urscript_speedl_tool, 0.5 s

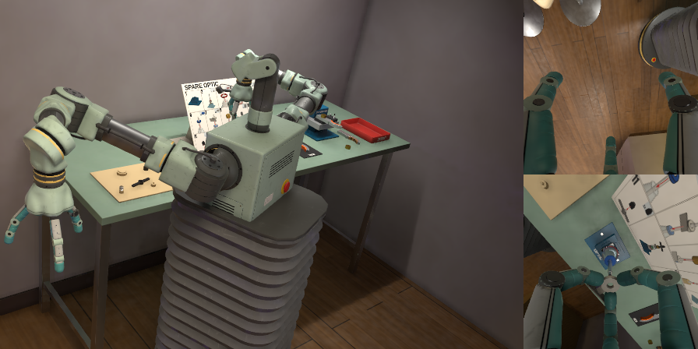R 46 805 2053, 0 100 0, 34 0 94, 21, tips 0 -19 132, 16 9 132, -16 9 132. L -327 730 979, 0 100 0, 47 0 88, 142, tips 0 82 147, 71 -41 147, -71 -41 147. Base. Camera 987, 8 45 89, 98 -18 0

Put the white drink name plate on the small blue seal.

speedl(in_tool([-0.001, 0.000, 0.050, 0.00, 0.00, 0.00]), a=5) # right
rq_move(243) # right
set_thumb([0.000, 0.000, 0.000]) # right
set_index([0.000, 0.000, 0.000]) # right
set_middle([0.000, 0.000, 0.000]) # right
speedl(in_tool([0.000, 0.000, 0.000, 0.00, 0.00, 0.00]), a=5) # left
rq_move(0) # left
set_thumb([0.000, 0.000, 0.000]) # left
set_index([0.000, 0.000, 0.000]) # left
set_middle([0.000, 0.000, 0.000]) # left
set_base([0.000, 0.000, 0.000])
